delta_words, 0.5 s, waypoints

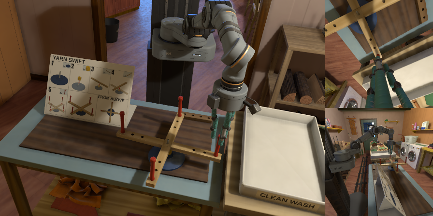R 227 656 750, 0 100 -1, -4 1 100, 29. Base. Camera 820, 3 59 81, 100 -6 0

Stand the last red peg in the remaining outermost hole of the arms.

R right 1 up 59 away 1 open 19
